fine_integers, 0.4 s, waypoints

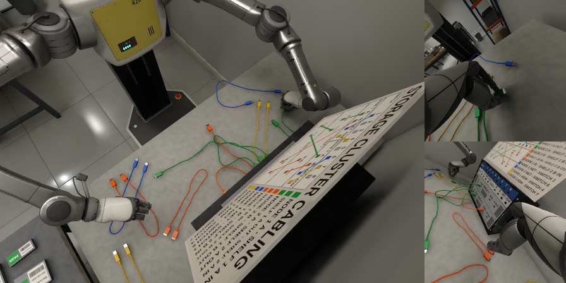R 620 -351 193, 13 22 -97, 66 71 25, 14, tips 15 29 134, 17 72 136, 7 47 80, -11 44 71. L 644 390 35, 0 0 -100, 98 17 0, 3, tips 16 -37 134, 19 -65 136, 7 -49 68, -11 -47 60. Base. Camera 830 -220 941, -29 24 -93, 65 76 -1
62011,-35081,19302,11181,28601,3945,1406,1503,2917,13422,1665,7163,13567,720,4725,7997,-1096,4352,7134,64364,39021,3531,20192,24058,17,325,1641,-3737,13383,1884,-6498,13612,701,-4866,6759,-1060,-4679,6040,0,0,0

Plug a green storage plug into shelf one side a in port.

61996,-35112,19291,11133,28586,3910,1403,1535,2911,13421,1630,7043,13575,713,4638,7903,-1098,4368,7085,64387,38973,1708,20160,24081,72,0,2344,-6350,12369,2246,-3649,12353,700,-4867,6750,-1059,-4612,6073,2,-26,-2
